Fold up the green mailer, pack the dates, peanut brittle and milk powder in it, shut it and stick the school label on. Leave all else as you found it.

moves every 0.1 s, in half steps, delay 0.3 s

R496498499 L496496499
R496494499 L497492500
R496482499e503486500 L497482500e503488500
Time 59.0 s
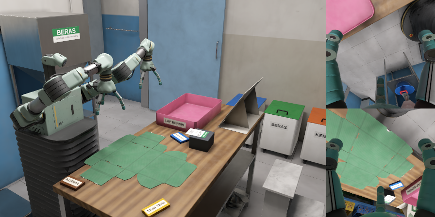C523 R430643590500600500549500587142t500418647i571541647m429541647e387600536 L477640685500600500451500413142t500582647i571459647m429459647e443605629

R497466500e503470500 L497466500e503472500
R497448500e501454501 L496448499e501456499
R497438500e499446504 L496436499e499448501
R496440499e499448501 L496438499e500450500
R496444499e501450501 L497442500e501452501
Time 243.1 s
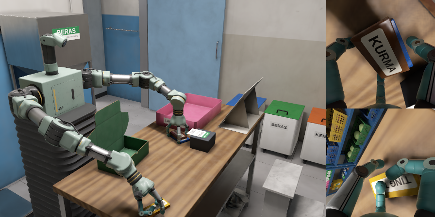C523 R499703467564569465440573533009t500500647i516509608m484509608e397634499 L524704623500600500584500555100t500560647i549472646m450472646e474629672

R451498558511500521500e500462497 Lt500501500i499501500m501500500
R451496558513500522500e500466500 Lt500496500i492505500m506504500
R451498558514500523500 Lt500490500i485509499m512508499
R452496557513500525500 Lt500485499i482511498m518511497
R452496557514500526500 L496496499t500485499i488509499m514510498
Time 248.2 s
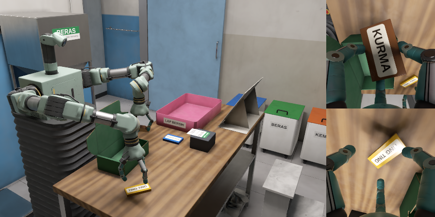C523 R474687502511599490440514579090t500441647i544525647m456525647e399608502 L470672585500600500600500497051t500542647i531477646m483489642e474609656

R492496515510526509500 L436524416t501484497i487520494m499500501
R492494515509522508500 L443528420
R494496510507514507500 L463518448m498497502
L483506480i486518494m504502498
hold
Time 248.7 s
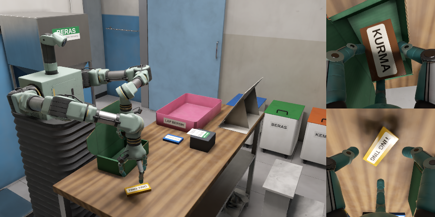C523 R473687505502600498457503590090t500446647i546526647m454527647e402609506 L455676567500600500597500475051t500542647i531478646m483490642e472611638

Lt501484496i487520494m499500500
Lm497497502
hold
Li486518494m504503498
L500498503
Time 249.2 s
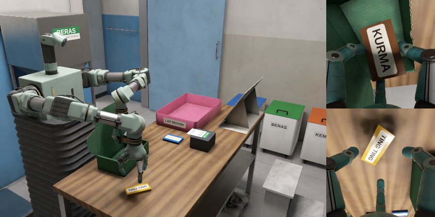C523 R472686506500600500461500592090t500447647i546526647m454527647e403610507 L452678563500600500597500475051t500542647i531478646m483490642e470613630

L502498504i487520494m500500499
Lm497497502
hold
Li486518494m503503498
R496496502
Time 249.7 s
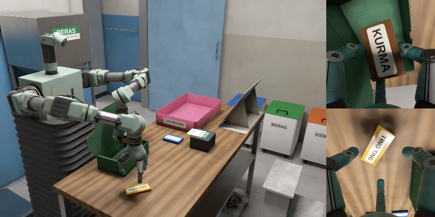C523 R472687506500600500461500592090t500447647i546526647m454527647e403610507 L452678563500600500597500475051t500542647i531477646m483490642e470613631

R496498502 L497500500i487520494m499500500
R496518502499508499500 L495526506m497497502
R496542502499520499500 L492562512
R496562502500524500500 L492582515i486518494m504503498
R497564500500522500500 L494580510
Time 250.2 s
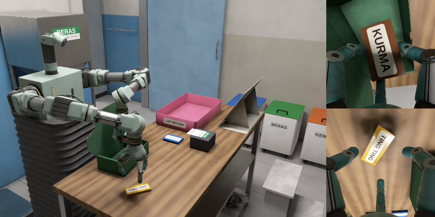C523 R472687506500600500461500592090t500447647i546526647m454527647e403610507 L452678563500600500597500475051t500542647i531477646m483490642e470613631

R497562503500514500500 L496564507i487519494m501500500
R497554503 L496550504i487520494m497497502
R497536503 L497530503
R496516502
R496502502 Lt501484497i487519494m501501500
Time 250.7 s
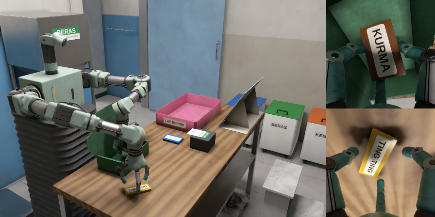C523 R472700506500600500475500597090t500447647i546526647m454527647e404618507 L451695565500600500597500475051t500542647i531477646m483490642e471623631

Rt500502500i498499500m502499500 Lt501487497i488516495m502501499
Rt500505500i496498500m504497500 Lt500494499i495507498m501500499
Ri496498500 Lt500501500i501500500m499499500
Rt500505500i496498500m504497500 Lt500502500i501499500m498499500
Rt500505500i496498500m504497500 Lt500503500i502499500m497498501
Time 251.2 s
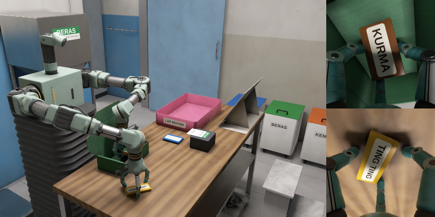C523 R472704506500600500475500597089t500448647i545526647m455526647e405622507 L451698565500600500597500475053t500542647i531477646m481488644e471626631

Rt500505500i496498500m504498500 Lt500503500i503499500m496498501
Rt500505500i496498500m504498500
Rt500499500i496497500m504497500 Lt500500499i501500500m498499500
Ri496497500m504497500 Lt500497500
Ri495497500m504497500
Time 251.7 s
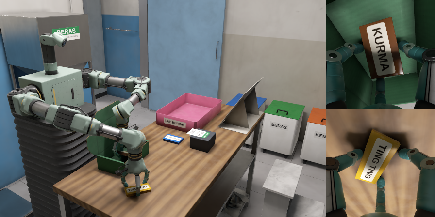C523 R472704506500600500475500597075t500455647i539523647m460523647e405622507 L451698565500600500597500475061t500546647i534475646m477486644e471626631

Ri495498500m505497500
Ri495498500m505497500 Lt500499500
Ri495497500m505497500
Ri495497500m505497500
Ri495497500m505497500 Lm501500500
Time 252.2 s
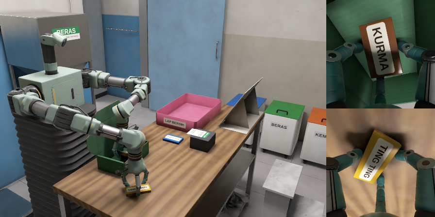C523 R472704506500600500475500597067t500454647i533519647m466520647e405622507 L451698565500600500597500475061t500544647i535475646m475485644e471626631

Ri495497500m505497500
Ri500500499m505497500
Rm505496500 Lm501501499
Ri502500500m505496500
Rm506496499
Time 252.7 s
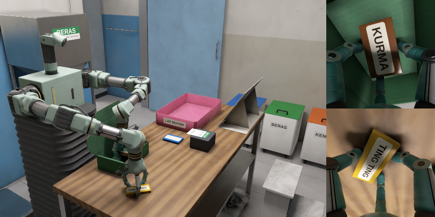C523 R472704506500600500475500597058t500452647i527516647m472517647e405622507 L451698565500600500597500475061t500543647i535475646m476485645e471626631

Rt500501500m506495499
Rm506495499
Rt500501500m506495499 Lm499500500
Rt500505499i494497498m506495497
Rt500512498i487493496m511492494
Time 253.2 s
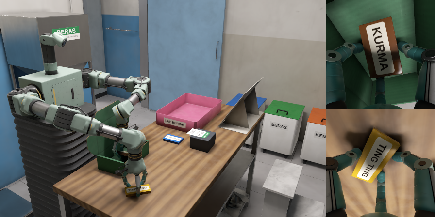C523 R472704506500600500475500597056t500452647i529516647m478515648e405622507 L451698565500600500597500475060t500543647i535475646m477485644e471626631

Rt500517497i483490493m515489491
Rt500515498i488492495m514488492
Rt500517497m511487494
Ri498493499m504488497
Rt500517497i500492499m501487497 L497502500t500505500i506499500m486492502
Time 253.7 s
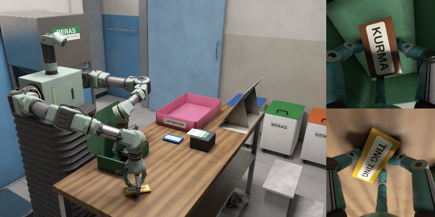C523 R472704506500600500475500597043t500452646i517513643m487514644e405622507 L451698565500600500597500475061t500543647i535475646m476485644e471626631

L494508498i507500500m484491502
Ri500491498m500486497 L493514496m486492502
L491514498t500501500i502501500m493497501
L493510499t500508500i507497500m489494500
Ri501491499m499485497 L494506498t500509500i508496500
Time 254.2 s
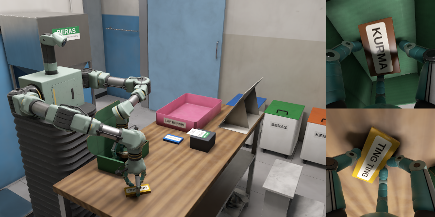C523 R472704506500600500475500597040t500452647i516512643m490513644e405622507 L451699564500600500597500475076t500548647i540475646m463478646e471627631

L494504498m493496500
L494504498
Ri503491499m498485498 L493504496
L493504496
hold
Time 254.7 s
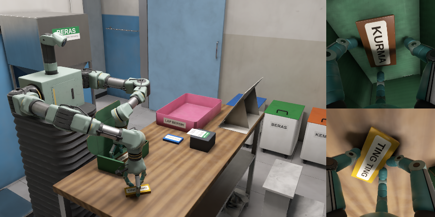C523 R472704506500600500475500597040t500451646i516511643m490512644e405622507 L450701563500600500597500475097t500556647i548472646m451472646e470629630

Ri504491499m498486497
hold
hold
hold
hold
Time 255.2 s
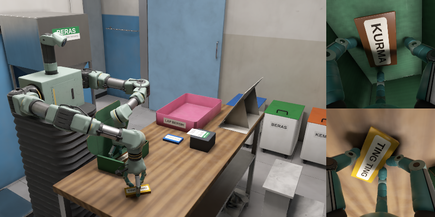C523 R472704506500600500475500597040t500451647i516511643m490511644e405622507 L449702563500600500597500475098t500557647i549471646m451471647e470629629

hold
R496496504
hold
hold
R497496503
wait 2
Rm497487498 L497454503
R497488503 L497410503
R495448503 L499374501
R492404506 L500376506t500503500i503499500m497498500
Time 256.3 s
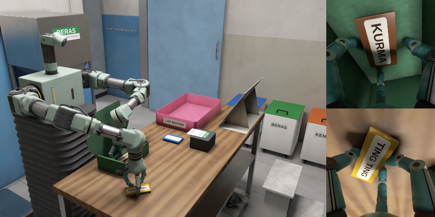C523 R472704506500600500475500597040t500451647i517511643m490511644e405621507 L449702563500600500597500475098t500557647i549471646m451471647e470629629

R484374518 L519400527499490501500t500507500i507497500m494497500
R472376534500498500500 L541430556497478503500
R465400552500490500500e477422496 L561460581496468504500
R464430567500478500500e485438502 L575474593493462505500i501499500
R463462577500466500500 L576482598493460505500t500503500i503498500m497498500
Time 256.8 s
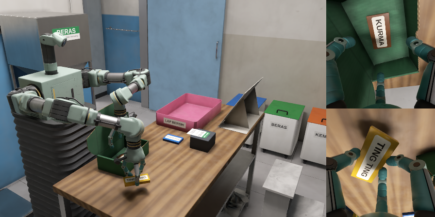C523 R471688508500600500476500597040t500451647i517511643m490511644e403612506 L451678565500600499598500478107t500562647i553470646m447469647e471614631

R465480584501458501500 L578484593495458503500
R465490584501456501500 L573496578499458501500
R465492584500454500500 L570508560501458501500
R465494584500454500500 L567518549504458501500
R467492583500454500500 L566520546504456501500
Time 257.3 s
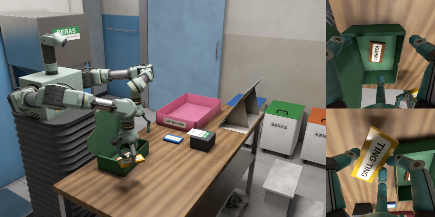C523 R463676524500600500455500589040t500451647i517511643m490511644e397597504 L467673585497600494600503508116t500566647i557467646m443467647e474613657

R467492583501454501500 L568520547504456498500
R467494586500456500500 L569518548504456498500
R466500595500464500500 L569518548504458498500
R465506603500476500500 L569518548503456500500
R464516613501486501500 L571518547503456500500
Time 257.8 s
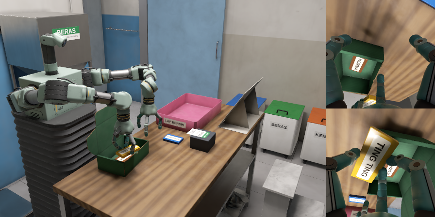C523 R456675543500600500426500568040t500451647i517511643m490511644e398593508 L484678597498600495591503541117t500566647i558467646m443467647e474616669

R467520612 L571518547503456500500
R476514581 L569518546504458498500
R487506539 L568518547504458498500
L568518547504456498500
L565516544504458498500
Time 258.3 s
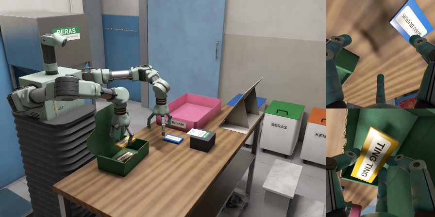C523 R449678567500600500417500555040t500451647i517511643m490511644e404593517 L500682608499600497572503569117t500566647i558467646m443467647e473619674

L544510531501472499500
L521504516501488499500
hold
hold
hold
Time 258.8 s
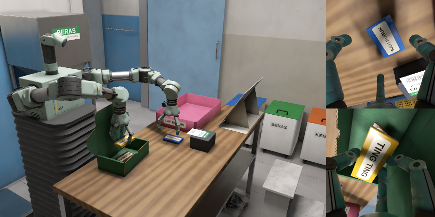C523 R448679569500600500417500555040t500451647i517511643m490511644e406593519 L514686617500600500549501587117t500566647i558467646m443467647e473622675

hold
hold
R497498497 L494496498
R498498496 L496496496
L496494496
hold
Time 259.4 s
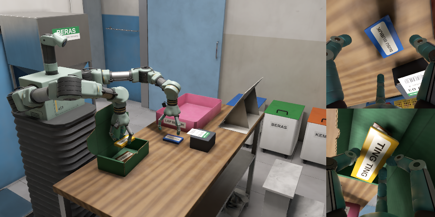C523 R448679569500600500417499555040t500451647i517511643m490511644e406593519 L515687618500600500549500587117t500566647i558467646m443467647e473622675

L496496499
hold
hold
R497532500t500518497i504492500m496488499 L500538500
R496566499t500517497i504493500 L501578501
R496588499t500516497m496489499 L501600501
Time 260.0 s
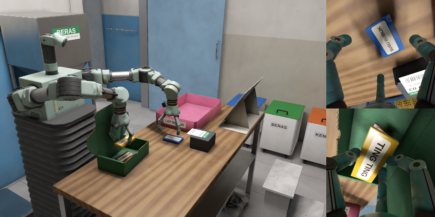C523 R449679569500600500417499555040t500451647i517511643m490511644e406593519 L514686617500600500549500587117t500566647i558467646m443467647e473622675

R499582499i504493500 L501584499t500493500i496502500m503502500
R497566500t500516498m496490499 L499548499i495503500m504502500
R494550500t500512499i502497500m500496500 L496518499i495503500m504502500
R494528500t500504500i501498500m499497500 Lt500499500i495503500m504502500
Rt500499500i500500499m499500500 Li495503500m504502500
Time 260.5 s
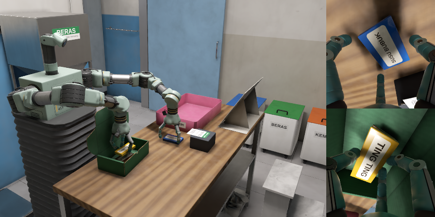C523 R449692569499600500417499555041t500450646i517511644m489511644e409602519 L515701617500600500549500587115t500565647i557467646m443467647e473631673

Rt500498500i502500500m498500500 Lt500499500i495503500m504502500
Rt500497500i503501500m496501500 Lt500498500i495503500m504503500
Rt500496500i504502500m495502500 Lt500497500i495503500m504503500
Rt500490500i519510502m479509501 Lt500496500i495503500m504503500
Rt500494500i520511502m474511502 Lt500496500i495503500m504502500
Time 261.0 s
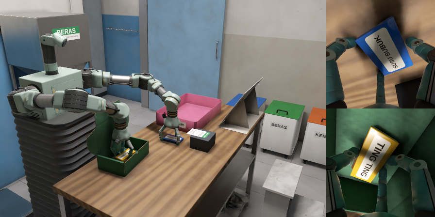C523 R448699569500600500417500555044t500448646i518512644m488512645e411607519 L515704617500600500549500587101t500560647i549472646m449471647e473632673

Rt500499500 Lt500501500i500500501m504502500
Rt500505500i508504500m488505500 Lm504503500
Rt500506500i504502500m495502500 Li501500500m504503500
Rt500507500 Lm504503500
Rt500507500 Lt500497500m500501500
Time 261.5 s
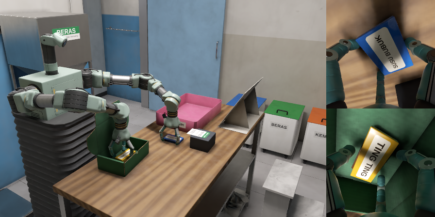C523 R448699569500600500417500555081t500440647i537522646m464522647e411607519 L515704617500600500549500587092t500558647i544474646m454473647e473632673

Rt500506500m499500500 Lt500492500i495503500m504503500
Rt500498500i506503500m494503500 Lt500488500i490506499m509506499
R499498499t500495500m493503500 Lt500487500i487508499m513508498
R500498497i505503500 Lm511509498
R503498497 Lt500485499i492509499m509510498
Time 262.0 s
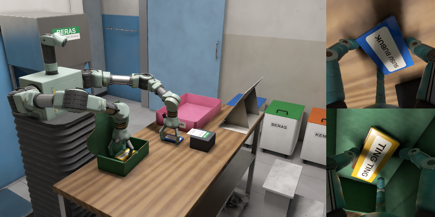C523 R448699569500600500417500555081t500450647i541524646m459524646e411607519 L515704617500600500549500587090t500558647i544474647m457475647e473632673

Rm499501500 Lt500486499i496509499m505510499
R501498499
R500498497 Li497510499m504511499
hold
hold
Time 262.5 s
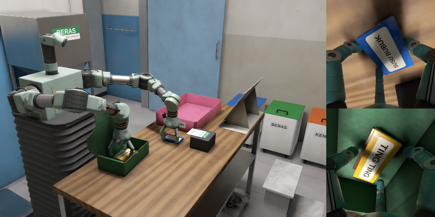C523 R449699569500600500417499555093t500445647i547527646m453527647e411607519 L515704617500600500549500587079t500556647i536475646m465476646e473632673

hold
R501450493 L493458499i498510499m503511499e503474497
R504406487t500504500i496498500m504498500 L486422498500502500500
R504374477500500497500t500512500i489494500m510494500 L472402489500516500500
R497380465503498497500i489494500m510494500 L458414484500530500500m502511499
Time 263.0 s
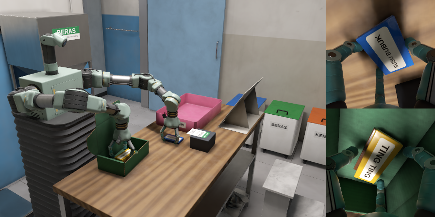C523 R449699568500600500417499555093t500445647i547527646m453527647e411607519 L515704617500600500549500587079t500557646i537476646m464477646e473632673

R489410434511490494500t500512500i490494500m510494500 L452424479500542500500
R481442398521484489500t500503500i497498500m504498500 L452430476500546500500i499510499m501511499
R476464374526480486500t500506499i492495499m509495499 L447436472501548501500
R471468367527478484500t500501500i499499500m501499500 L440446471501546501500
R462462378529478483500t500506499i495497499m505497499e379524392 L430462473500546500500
